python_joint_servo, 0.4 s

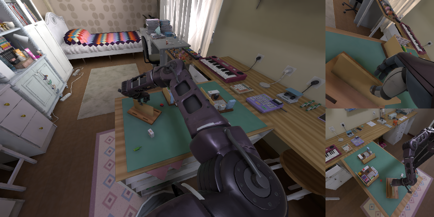R joints 98 29 -129 71 73 -74 118, 605 -273 113, 0 0 -100, 37 -93 0, 21, tips 12 23 104, 20 56 105, 5 56 105, -8 34 55, -18 33 50. Torso joints 665. Base. Head -38 46. Camera 115 -52 601, 55 -43 -72, -62 -79 0
arm.servo_j([1.715, 0.510, -2.250, 1.241, 1.267, -1.284, 2.053])
arm.gripper.move(0.021)
arm.move_thumb(0.012, 0.023, 0.104)
arm.move_index(0.020, 0.056, 0.105)
arm.move_middle(0.005, 0.056, 0.105)
arm.move_ring(-0.008, 0.034, 0.055)
arm.move_little(-0.018, 0.033, 0.050)
torso.move(0.665)
base.move(0.000, 0.000, 0.000)
head.move(-0.665, 0.804)

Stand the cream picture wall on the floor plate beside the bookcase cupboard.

arm.servo_j([1.688, 0.503, -2.251, 1.220, 1.257, -1.266, 2.058])
arm.gripper.move(0.020)
arm.move_thumb(0.012, 0.025, 0.104)
arm.move_index(0.020, 0.054, 0.105)
arm.move_middle(0.005, 0.054, 0.105)
arm.move_ring(-0.009, 0.034, 0.055)
arm.move_little(-0.018, 0.032, 0.049)
torso.move(0.664)
